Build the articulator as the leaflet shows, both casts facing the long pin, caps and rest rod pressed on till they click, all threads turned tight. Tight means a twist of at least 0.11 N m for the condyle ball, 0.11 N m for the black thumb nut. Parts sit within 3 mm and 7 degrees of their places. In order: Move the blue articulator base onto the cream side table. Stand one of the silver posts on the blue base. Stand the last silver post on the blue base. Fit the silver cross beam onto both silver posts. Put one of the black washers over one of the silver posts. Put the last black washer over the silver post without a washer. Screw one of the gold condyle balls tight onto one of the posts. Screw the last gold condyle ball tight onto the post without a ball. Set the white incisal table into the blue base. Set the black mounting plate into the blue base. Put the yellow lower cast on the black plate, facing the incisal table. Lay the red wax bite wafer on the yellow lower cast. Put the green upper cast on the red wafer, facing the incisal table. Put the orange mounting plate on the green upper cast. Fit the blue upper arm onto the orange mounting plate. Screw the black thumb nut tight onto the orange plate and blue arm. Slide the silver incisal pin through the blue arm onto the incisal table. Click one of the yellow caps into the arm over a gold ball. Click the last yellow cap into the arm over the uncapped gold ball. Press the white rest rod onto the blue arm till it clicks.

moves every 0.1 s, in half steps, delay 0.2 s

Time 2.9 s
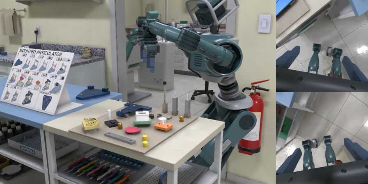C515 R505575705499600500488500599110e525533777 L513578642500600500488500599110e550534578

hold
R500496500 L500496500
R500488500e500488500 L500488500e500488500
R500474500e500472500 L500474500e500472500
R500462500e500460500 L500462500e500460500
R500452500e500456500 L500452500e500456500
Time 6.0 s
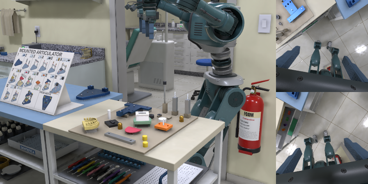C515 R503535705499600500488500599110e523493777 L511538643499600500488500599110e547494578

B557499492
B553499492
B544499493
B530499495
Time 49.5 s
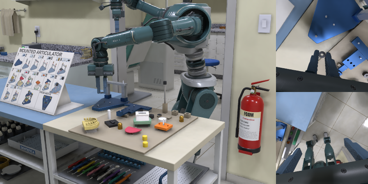C515 R468535706499600500492500600110e491493777 L457593596499600499599500489017e520522560

L505466600502516501500
L504468602500518500500e451480544
L504476597500518500500
L503490578500514500500
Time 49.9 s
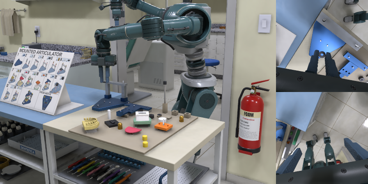C515 R468535706499600500492500600110e491493777 L458586618499600499597501477017e512520566

L503504553501510498500
L501508525
hold
L500502500
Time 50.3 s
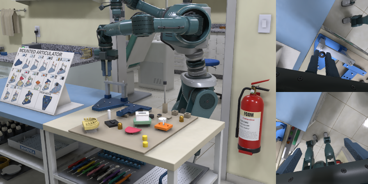C515 R468535706499600500492500600110e491493777 L459583634500600499594500466017e503518575

hold
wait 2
L500504500
L500510500
L500514500
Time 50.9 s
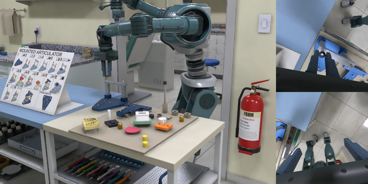C515 R468535706499600500492500600110e491493777 L458584635500600499594500466017e502519576

L498514499
L498514499
L500514500
L502514501
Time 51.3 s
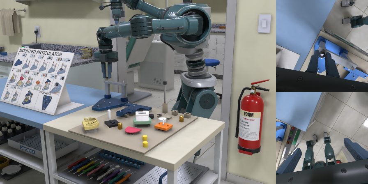C515 R468535706499600500492500600110e491493777 L458587635500600499594500466017e502520576

L500514500
hold
hold
L500502500
